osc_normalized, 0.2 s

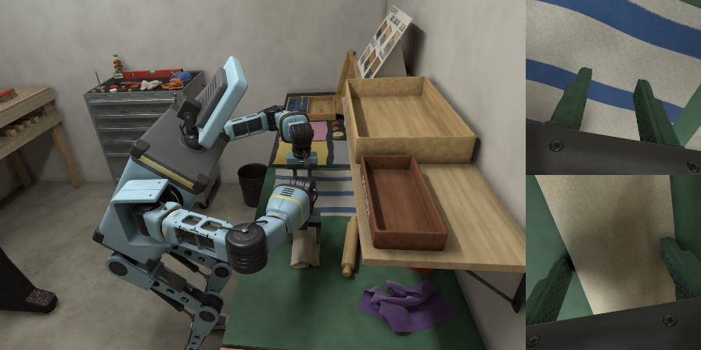R 514 -105 16, -1 0 -100, 100 -1 -1, 84. L 503 135 92, 1 1 -100, -100 -5 -1, 40. Base. Camera 566 -1022 833, -16 84 -52, 99 13 -8

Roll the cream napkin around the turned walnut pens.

[-0.011, 0.000, -0.001, 0.000, 0.000, 0.000, -0.45, 0.000, 0.000, 0.000, 0.000, 0.000, 0.000, 0.27, 0.000, 0.000, 0.000]
